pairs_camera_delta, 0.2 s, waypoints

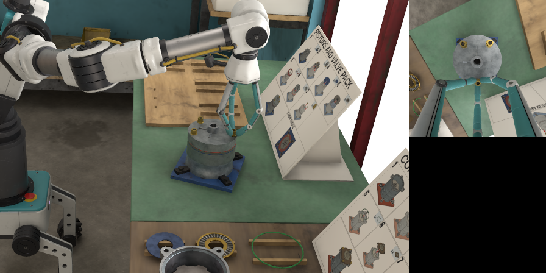R 73 -16 1504, -9 84 53, 73 -30 61, 10, tips 0 -11 199, 11 6 199, -10 5 199. Base. Camera 908, 9 -84 -53

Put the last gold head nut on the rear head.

position x=+1 y=+0 z=+0 rotation rx=+3.6 ry=-32.5 rz=-20.3 grip=+3 thumb thumb_x=+0 thumb_y=+0 thumb_z=+0 index index_x=+2 index_y=+1 index_z=+0 middle middle_x=-1 middle_y=+2 middle_z=+0 | base forward=+0 left=+0 turn_left=+0.0
